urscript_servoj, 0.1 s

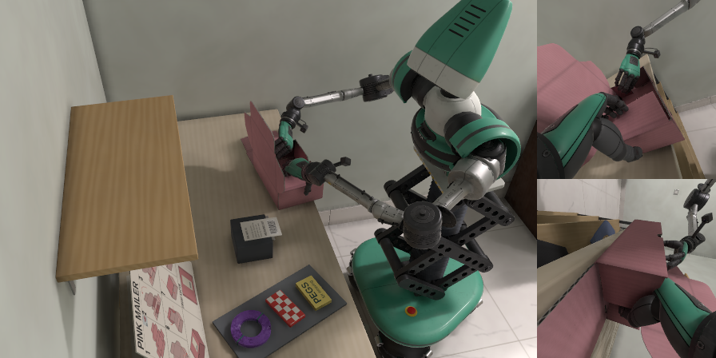R joints 18 50 -12 98 103 -48 -128, 570 -242 39, 83 20 -52, -21 98 4, 0, tips 16 40 124, 22 53 126, 4 52 125, -12 52 121, -28 50 109. L joints 87 37 -87 99 96 -38 -19, 508 -47 86, 4 -24 -97, -29 93 -24, 73, tips 15 -3 125, 21 -91 126, 4 -91 125, -12 -91 122, -27 -90 109. Torso joints 198. Base. Camera 884 1207 1285, -16 -72 -67, -98 21 0
servoj([0.3192, 0.8674, -0.2062, 1.7167, 1.8057, -0.8421, -2.2379]) # right
rq_move(255) # right
set_thumb([0.016, 0.040, 0.124]) # right
set_index([0.022, 0.053, 0.126]) # right
set_middle([0.004, 0.052, 0.125]) # right
set_ring([-0.012, 0.052, 0.121]) # right
set_little([-0.028, 0.050, 0.109]) # right
servoj([1.5171, 0.6496, -1.5204, 1.7227, 1.6669, -0.6552, -0.3372]) # left
rq_move(61) # left
set_thumb([0.015, -0.003, 0.125]) # left
set_index([0.021, -0.091, 0.126]) # left
set_middle([0.004, -0.091, 0.125]) # left
set_ring([-0.012, -0.091, 0.122]) # left
set_little([-0.027, -0.090, 0.109]) # left
set_torso([0.198])
set_base([0.000, 0.000, 0.0000])

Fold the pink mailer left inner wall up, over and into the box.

servoj([0.3130, 0.8364, -0.1997, 1.6820, 1.8306, -0.8535, -2.3114]) # right
set_thumb([0.017, 0.055, 0.118]) # right
set_index([0.020, 0.042, 0.122]) # right
set_middle([0.005, 0.049, 0.123]) # right
set_ring([-0.012, 0.052, 0.120]) # right
servoj([1.5043, 0.6285, -1.5037, 1.6839, 1.7172, -0.6834, -0.4293]) # left
set_index([0.021, -0.091, 0.125]) # left
set_middle([0.004, -0.092, 0.126]) # left
set_little([-0.027, -0.093, 0.108]) # left
